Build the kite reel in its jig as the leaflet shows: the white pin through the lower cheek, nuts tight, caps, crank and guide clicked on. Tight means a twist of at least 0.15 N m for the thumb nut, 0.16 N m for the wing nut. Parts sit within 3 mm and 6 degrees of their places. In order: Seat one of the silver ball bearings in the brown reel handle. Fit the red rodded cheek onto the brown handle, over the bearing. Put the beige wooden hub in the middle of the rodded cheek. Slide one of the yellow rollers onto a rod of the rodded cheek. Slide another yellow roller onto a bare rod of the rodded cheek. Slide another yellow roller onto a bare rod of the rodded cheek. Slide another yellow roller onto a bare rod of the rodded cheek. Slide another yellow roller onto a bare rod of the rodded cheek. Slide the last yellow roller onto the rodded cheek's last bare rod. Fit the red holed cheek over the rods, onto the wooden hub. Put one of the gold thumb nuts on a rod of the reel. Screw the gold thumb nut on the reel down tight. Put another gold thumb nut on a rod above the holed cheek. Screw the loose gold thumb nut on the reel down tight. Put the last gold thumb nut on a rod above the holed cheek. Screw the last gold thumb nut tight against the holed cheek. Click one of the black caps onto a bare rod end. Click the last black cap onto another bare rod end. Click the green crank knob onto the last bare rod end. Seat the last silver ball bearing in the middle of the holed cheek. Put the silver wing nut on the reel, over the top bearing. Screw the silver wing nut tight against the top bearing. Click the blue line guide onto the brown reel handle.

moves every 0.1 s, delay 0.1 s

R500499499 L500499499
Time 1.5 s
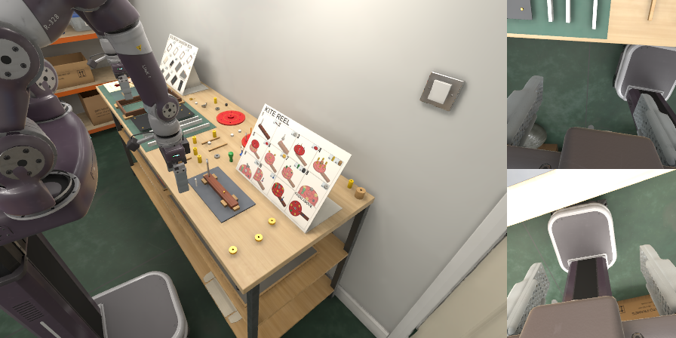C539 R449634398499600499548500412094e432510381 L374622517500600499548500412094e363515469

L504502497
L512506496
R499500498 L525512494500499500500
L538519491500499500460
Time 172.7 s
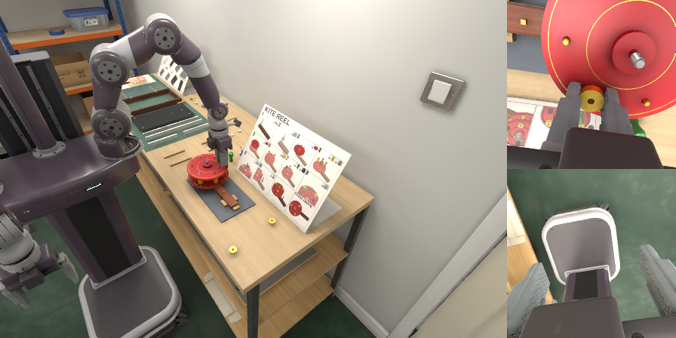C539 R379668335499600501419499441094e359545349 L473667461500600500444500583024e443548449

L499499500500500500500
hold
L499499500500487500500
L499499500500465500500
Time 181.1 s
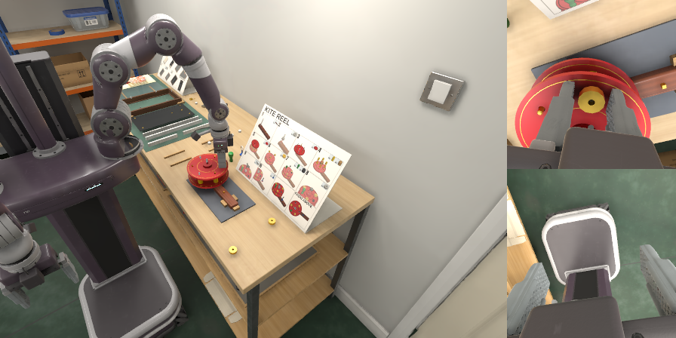C539 R379668335499600500419499441094e359545349 L473668461499600500521500402035e443548449

L499499500500444499500
L499499500500445499500
L498499500499445500500
L499499500499444500500
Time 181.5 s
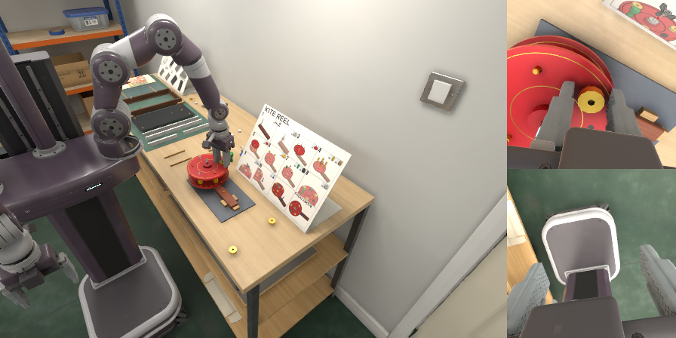C539 R379668335499600501419500441094e359545349 L473668461500600500587500451035e443548449

L499499500500444499500
L499499499500445499500
L499499499500445500500
L499499500500444500500
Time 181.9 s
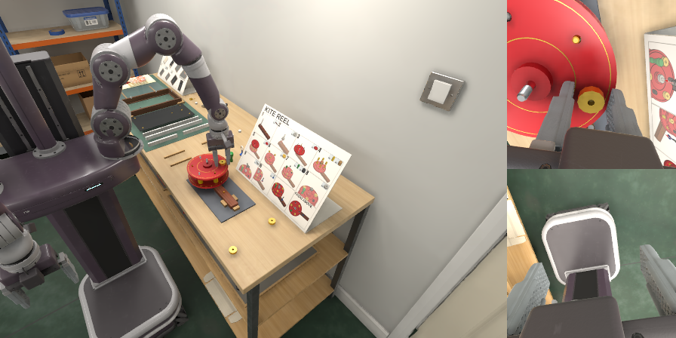C539 R379668335499600501419500441094e359545349 L473668461500600500591500542035e443548449

L499499500500444500500
L499499500500445499500
L499499500500449499465
L498498500500468500500
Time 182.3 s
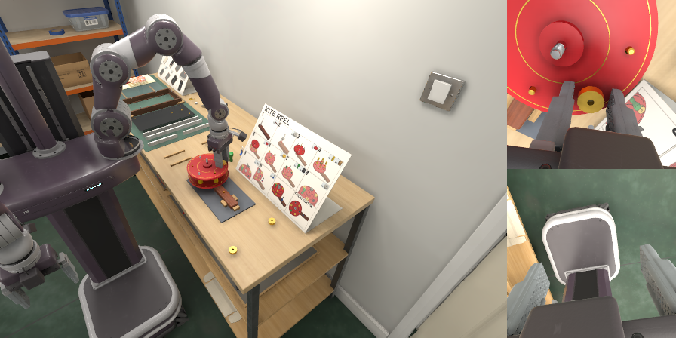C539 R379668335499600501419499441094e359545349 L473668461500600500530500595025e443548449

L498499500500489500500
L499499500
L499499500500500500500
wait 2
L499499499500522500500
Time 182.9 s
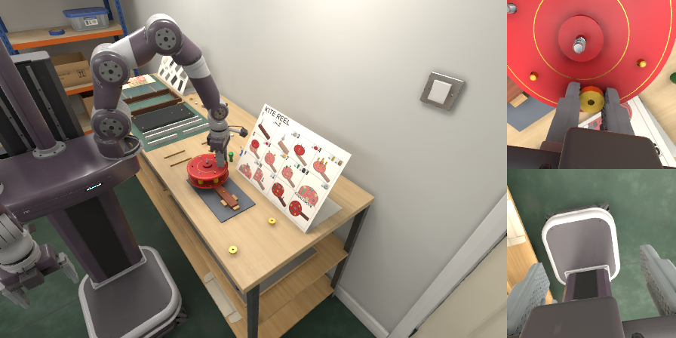C539 R379668335499600501419499441094e359545349 L473668461500600500521500598025e443548449

L499499499500544500500
L499499500500551500500
L499499500500551500500
L499499500500551500500
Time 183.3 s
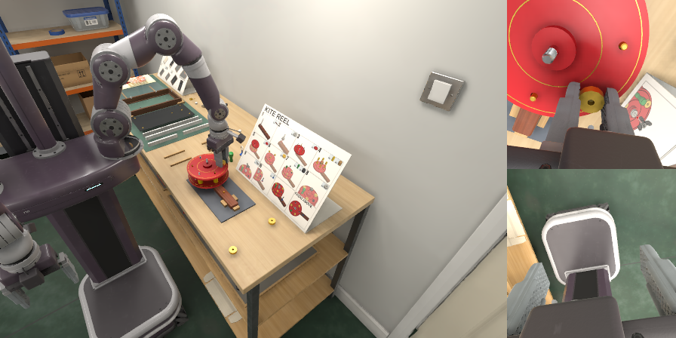C539 R379668335499600501419499441094e359545349 L473668461500600500573500568025e443548449

L498499500500551500500
L498499500500551500500
L499499500500551501500
L499499500501551501500
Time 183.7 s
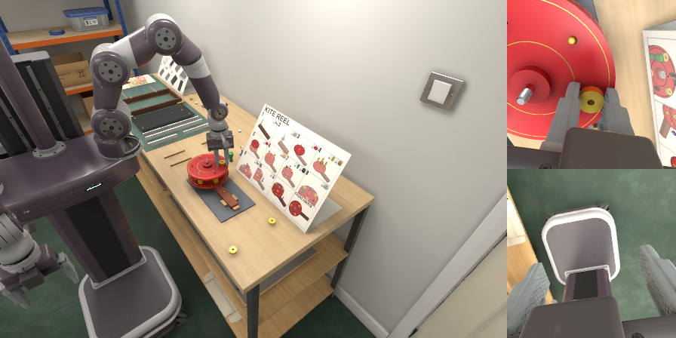C539 R379668335499600501419499441094e359545349 L473668461500600500600500497025e443548449

L499499500501552500500
L498499500500552500500
L499499501500551500500
L499499501500551500500
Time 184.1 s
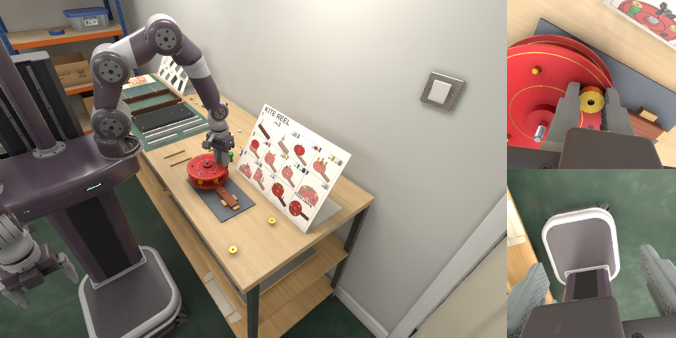C539 R379668335499600501419500441094e359545349 L473668461500600500576500435025e443548449

L499499500501551500500
L499499500501551500500
L499499500501552500500
L499499500501551500500
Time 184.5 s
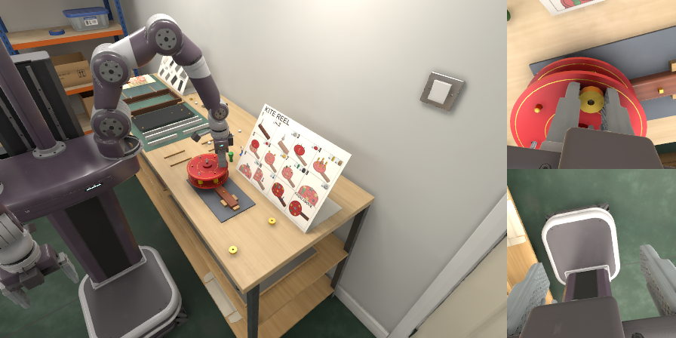C539 R379668335499600501419499441094e359545349 L473668461499600500499500400025e443548449

L499499500501551500500
L499499500500552500500
L499499501500552499500
L499499501500551499500
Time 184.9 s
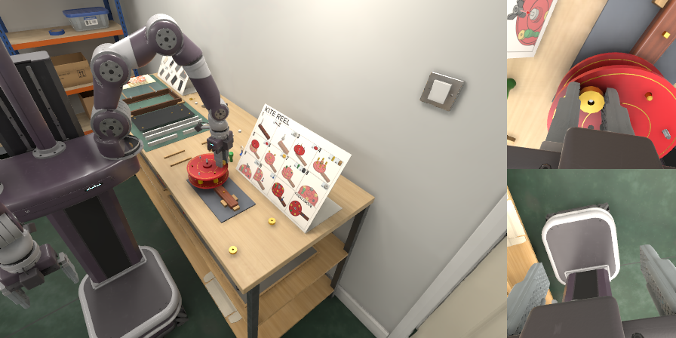C539 R379668335499600501419499441094e359545349 L473668461499600500435499424025e444548449

L499499500501551499500
L499500500501552500500
L499500500501552500500
L499499500500552500500
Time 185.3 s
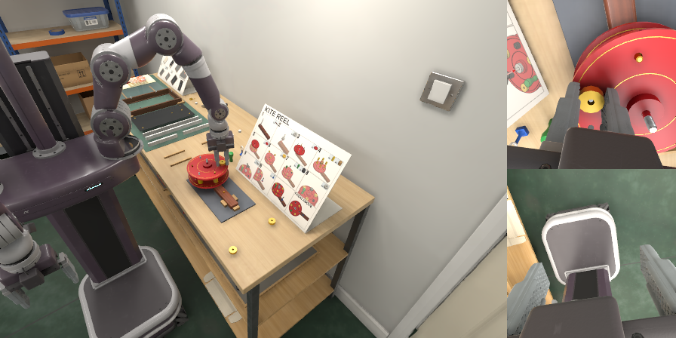C539 R379668335499600501419499441094e359545349 L473668461499600500400499500025e444548449

L498499500500551500500
L498499500500551500500
L497500500500549500500
L496500500500531500500
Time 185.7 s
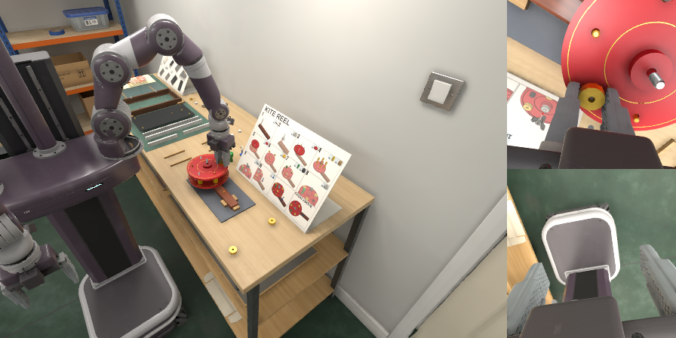C539 R379668335499600501419499441094e359545349 L474668461500600500422500562026e443548449

L496500501500511500500
hold
L498499500
hold
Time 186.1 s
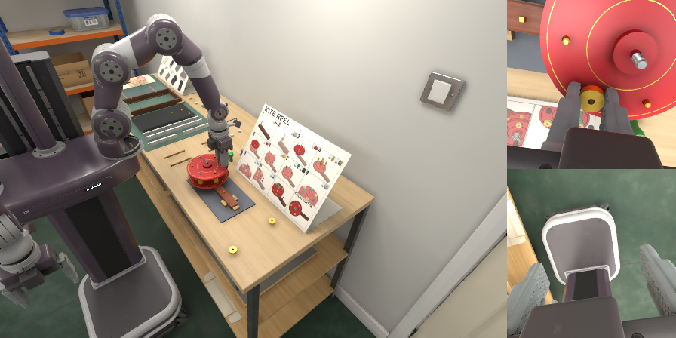C539 R379668335499600501419499441094e359545349 L473668461501600500443500582024e443548450

L498499499500499500514
L498499499500499500512
hold
hold
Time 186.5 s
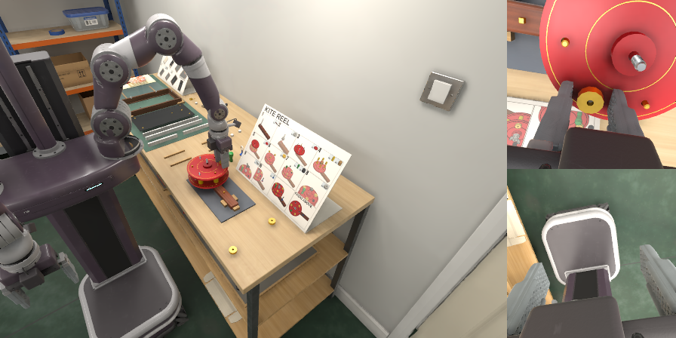C539 R379668335499600501419500441094e359545349 L473668461500600500442500582038e443548449

hold
hold
hold
L499490500
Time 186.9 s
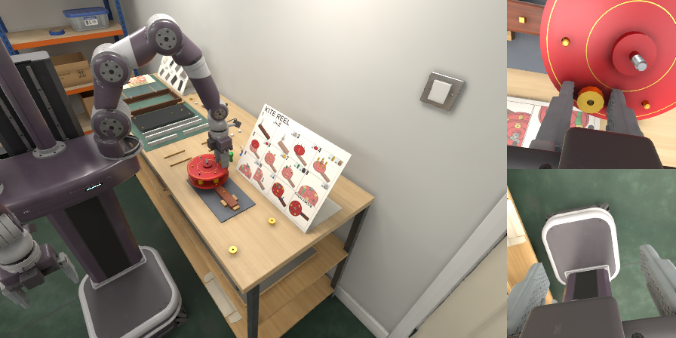C539 R379668335499600501419499441094e359545349 L473668461500600500442500581036e443548449

L499481498500499500500
L501474487500492500500
L503474472500484500500
L506487457499475500500
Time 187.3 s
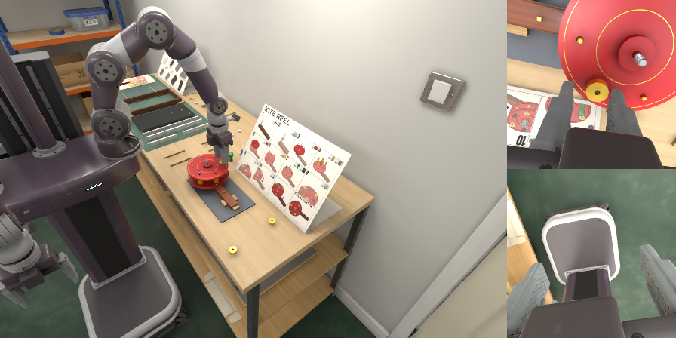C539 R379668335499600500419499441094e359545349 L474659457500600501435500576036e439543447

L507502447499469500506
L507509445499465501500
L507509447499464500500
L507509449498464500500
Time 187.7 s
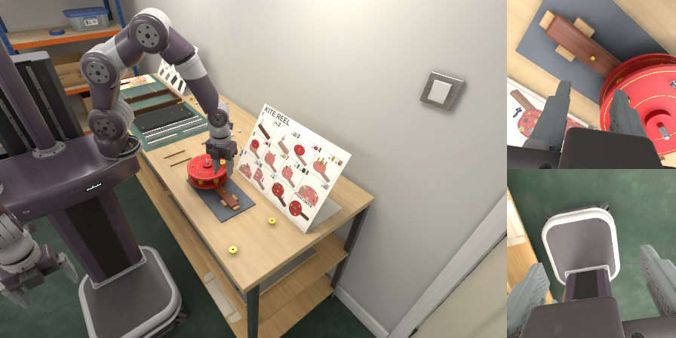C539 R379668335499600500419499441094e359545349 L478661432500600502405499532042e442543432

L507509450498463499500
L506508450499463499500
L506508450499463500500
L507509450498464500500
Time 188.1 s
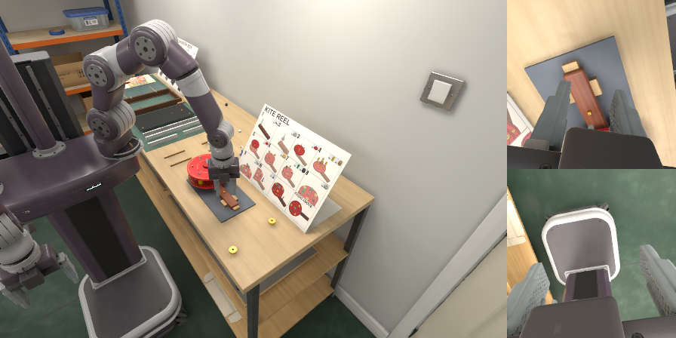C539 R379668335499600500419499441094e359545349 L481664411500600502403500477042e446548420

L507509448498464500500
L507509446498464499500
L507509445499466499500
L506510452499472500500
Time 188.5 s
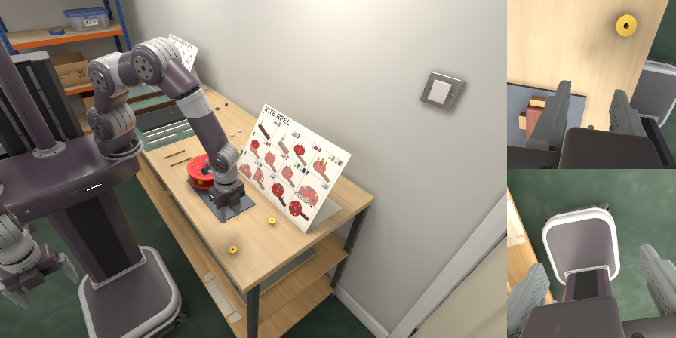C539 R379668335499600500419499441094e359545349 L485668391500600501423501436042e448553410

L505511461498479500500
L502512477498487500500
L501511490499494499500
L500506497499498499500
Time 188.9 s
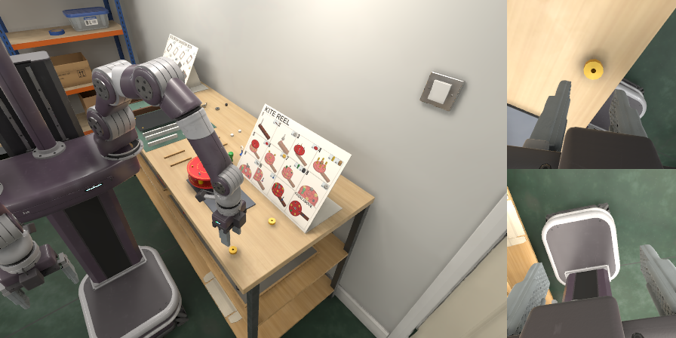C539 R379668334499600501419500441094e359545349 L487673377499600501444500417042e450560400

L499501499
hold
hold
L500508500
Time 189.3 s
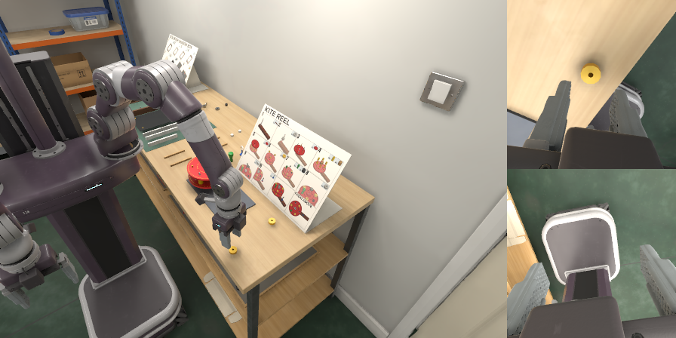C539 R379668335499600501419500441094e359545349 L487674377500600500444500417042e451561399

L500517500
L500524500
L500527501
L499522501
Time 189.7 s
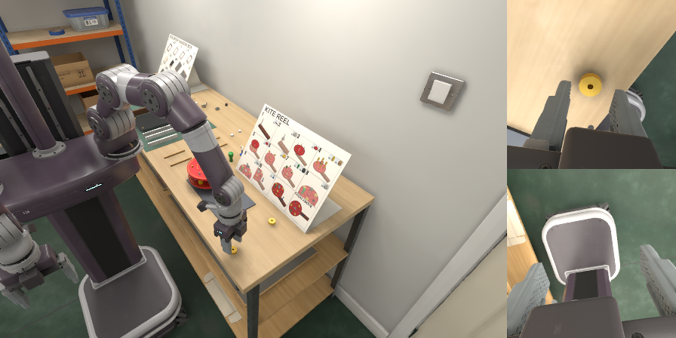C539 R379668334499600501419500441094e359545349 L487683377500600500444500417042e453566398

L499513501
L499506500
L499501500
hold
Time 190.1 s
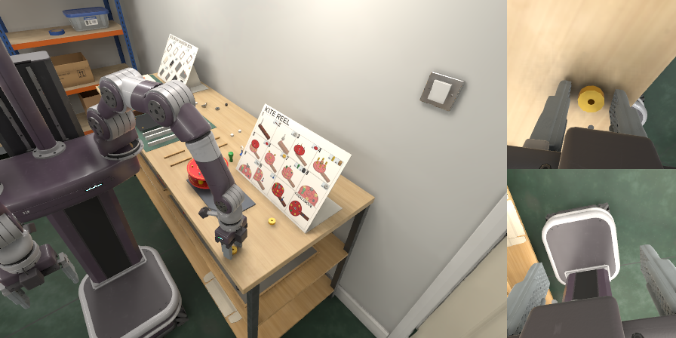C539 R379668335499600501419500441094e359545349 L487688377500600500444500417042e455572396

L499498500500500500460
L499498500500500500460
L499499500500500500460
hold
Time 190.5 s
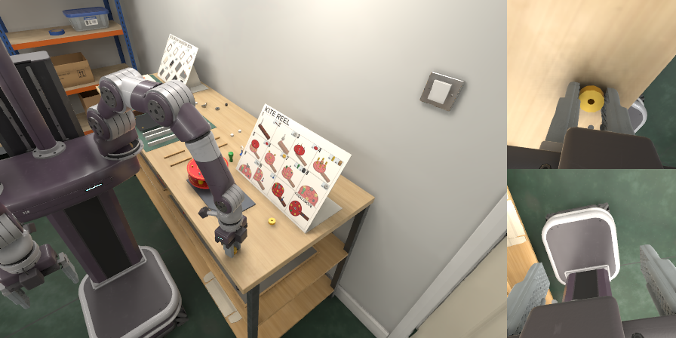C539 R379668335499600501419500441094e359545349 L487688377500600500444500417025e455572396

hold
hold
L499489501
L498477502500498500500
L495464510500491500500
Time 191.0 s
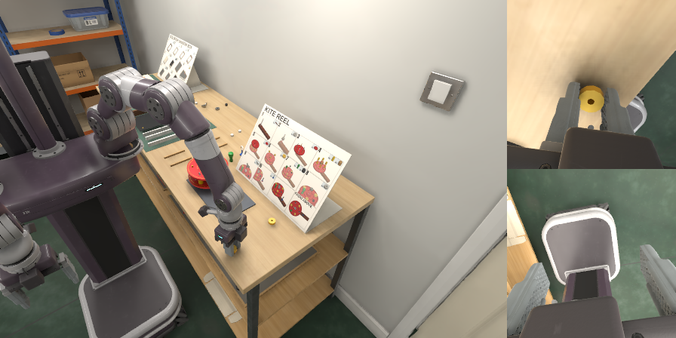C539 R379668334499600501419499441094e359545349 L487684377500600500445500416025e454568397

L490458521500483500500
L485465536500474501500
L481477548500466501500
L479485551501462501500
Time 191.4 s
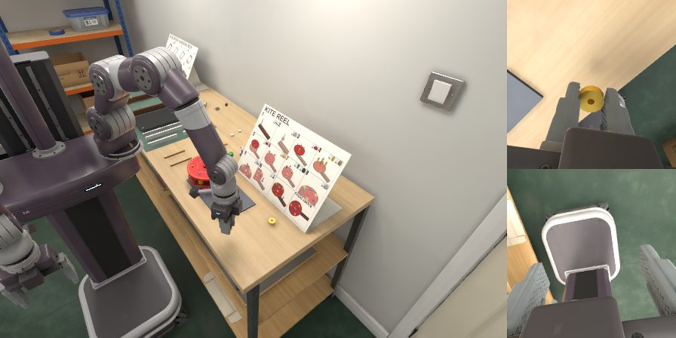C539 R379668335499600501419500441094e359545349 L483670388500600499472499404025e449556405

L480487548501461501500
L481487545501461501500
L482487543501461501500
L482488541501462501500
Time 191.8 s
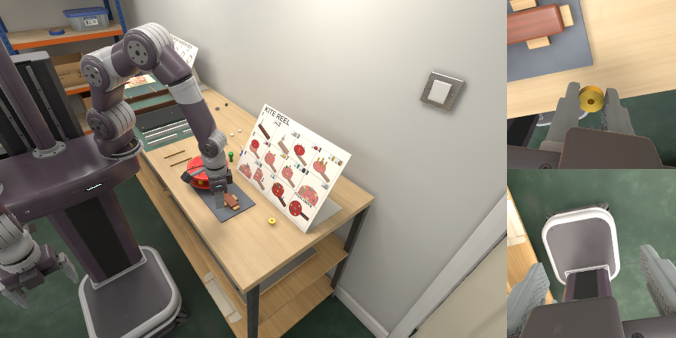C539 R379668335499600501419500441094e359545349 L475665408500600499530499405025e443547417

L483489541501462501500
L483489541501461500500
L483488540501461500500
L482488540501461501500e481490521
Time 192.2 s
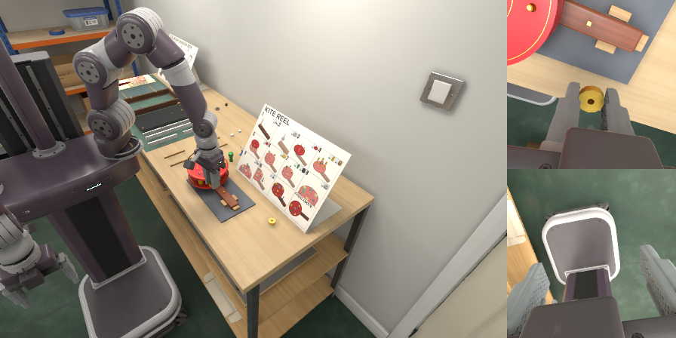C539 R379668335499600501419500441094e359545349 L467659428500600499582499442025e435540430

L482488540501461501500e481491520
L483488541501461500500e482491518
L483488542501462500500e482492517
L481488544501462501500e482493516
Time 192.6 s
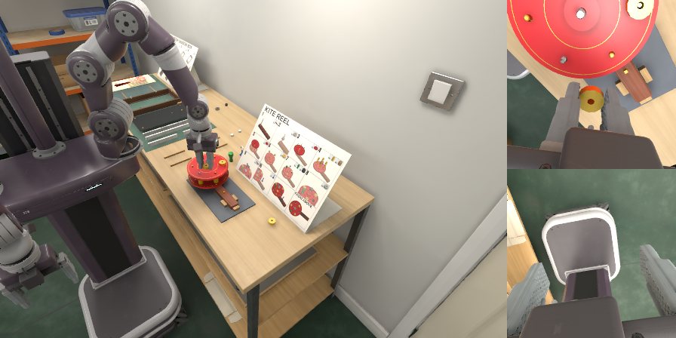C539 R379668335499600501419500441094e359545349 L460654445501600499600499497025e426536439

L480488545501461501500e482494516
L480490548501461501500e485496516
L479495550501462501500
L483510541501468501500
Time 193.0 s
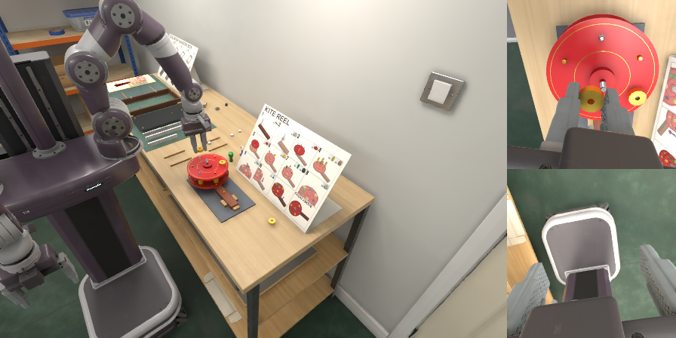C539 R379668335499600501419500441094e359545349 L452651465501600498585500552025e420534446

L488524528501475501500
L494525514502486501500
L497517505502494500500
L499508501
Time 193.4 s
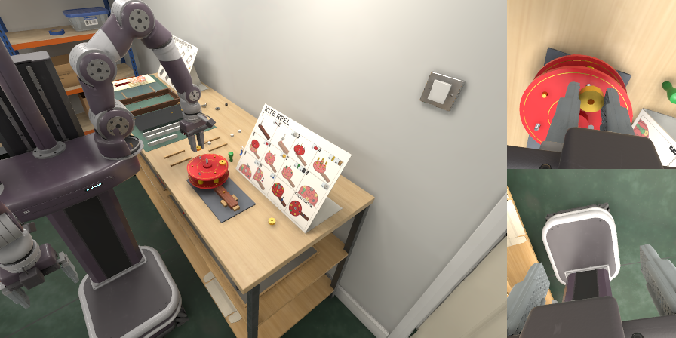C539 R379667335499600500419499441094e359545349 L449659473500600499571501571025e424539453

hold
hold
hold
L502504495
